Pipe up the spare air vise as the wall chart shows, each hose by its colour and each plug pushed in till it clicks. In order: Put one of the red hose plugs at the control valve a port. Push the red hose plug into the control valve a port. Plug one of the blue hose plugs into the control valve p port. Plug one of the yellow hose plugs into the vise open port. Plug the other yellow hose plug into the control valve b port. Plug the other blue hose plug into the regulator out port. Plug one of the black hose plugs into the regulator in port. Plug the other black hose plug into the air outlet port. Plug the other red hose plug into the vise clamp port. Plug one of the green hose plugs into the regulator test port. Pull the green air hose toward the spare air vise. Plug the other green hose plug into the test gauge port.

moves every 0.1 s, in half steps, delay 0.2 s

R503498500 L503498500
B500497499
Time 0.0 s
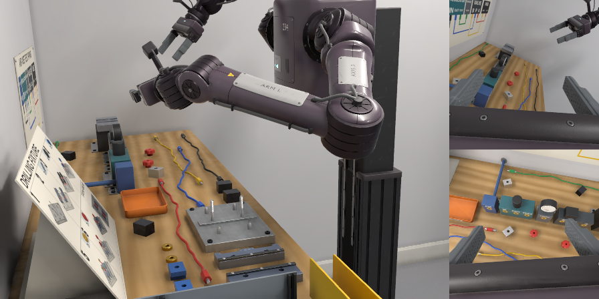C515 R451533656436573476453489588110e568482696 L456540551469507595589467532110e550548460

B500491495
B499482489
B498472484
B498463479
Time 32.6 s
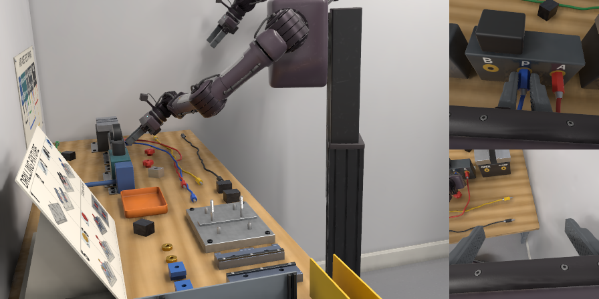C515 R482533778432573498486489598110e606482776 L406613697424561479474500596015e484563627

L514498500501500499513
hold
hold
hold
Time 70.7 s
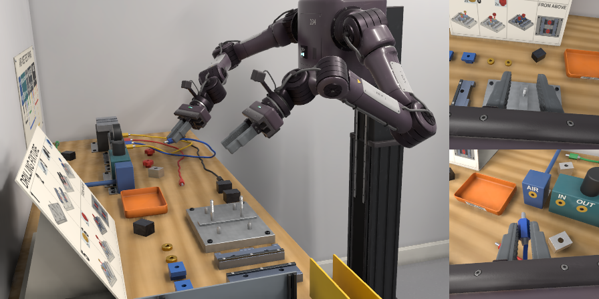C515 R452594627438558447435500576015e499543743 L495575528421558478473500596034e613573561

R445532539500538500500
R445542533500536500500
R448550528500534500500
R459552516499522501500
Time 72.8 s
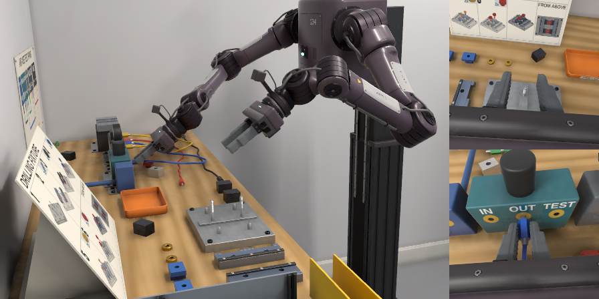C515 R423613637422559480475499597015e498550728 L496575529421558478473500596034e613573561

R467496493499502499500
R476494496497500500500
R493496502497500503500
R510498504
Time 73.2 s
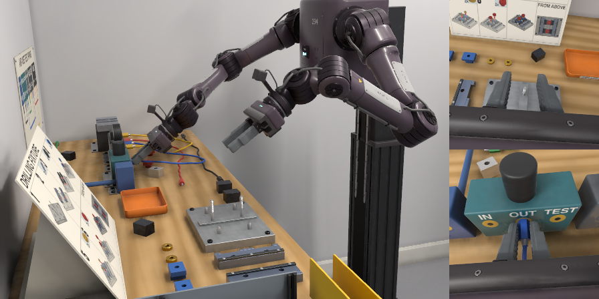C515 R421613637424562481475499597015e498551725 L496575529421557478473500596034e612573561

R513498504497500506500
R513498504
hold
R511496503
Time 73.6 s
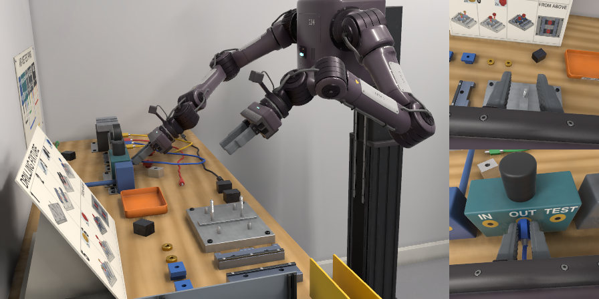C515 R421613637422559480475500597015e497550727 L495575528421558478473500596034e612573561

R511496503500500500513
hold
hold
hold
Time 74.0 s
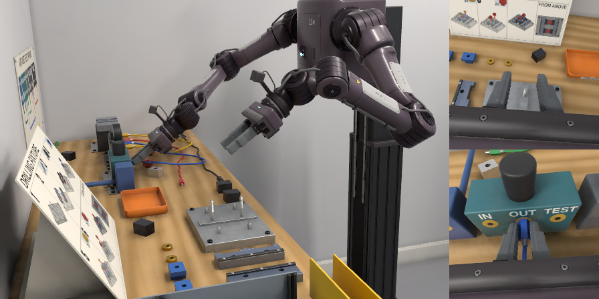C515 R421613637422559480475500597016e497550727 L495575528421558478473500596034e613573561

R503496503
R504484504
R513468504500498500506
R531458502500492500500
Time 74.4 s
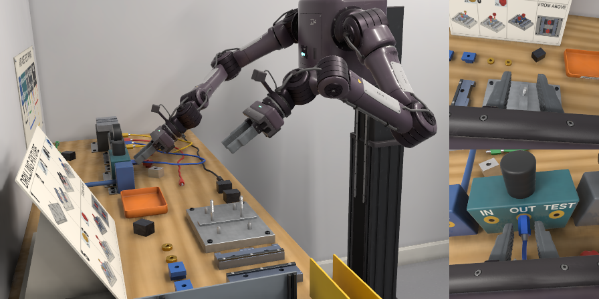C515 R423612637422559480475500597028e498550728 L496575528421558478473500596034e613573561

R548456499500482500500
R552466495500474500500
R549478489499468499500
R546486487500464497500
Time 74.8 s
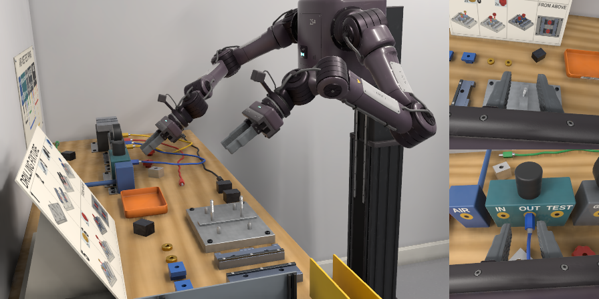C515 R431603637424559473466499594034e498548734 L495575528421558478473500596034e613573561

R545490488500464500500
R545492488500466500500
R545494488500464500500
R542494488500464500500
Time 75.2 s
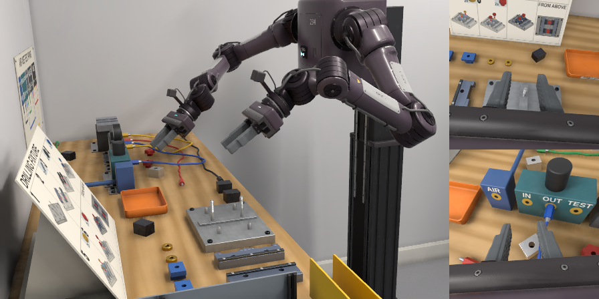C515 R441601634434560454442500582034e499544742 L495575528421558478473500596034e613573561

R542496488500464500500
R544498489500464500500
R544498489499464499500
R542498488499466499500
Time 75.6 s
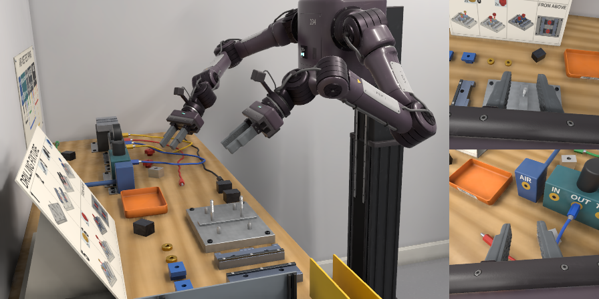C515 R450600631449560438422499563034e501541747 L495575528421558478473500596034e613573561

R542500488500466500500
R544502489501464499500
R544502489501464499500
R545502491500464500500
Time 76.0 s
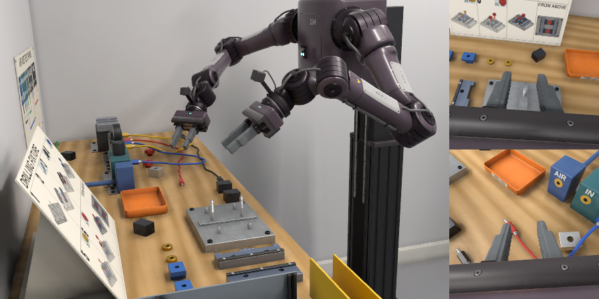C515 R459600628468560427409500541034e501539750 L495575528421558478473500596034e613573561

R545504491500464500500
R545506491500466500500
R547506489499466499500
R547510489500464500500
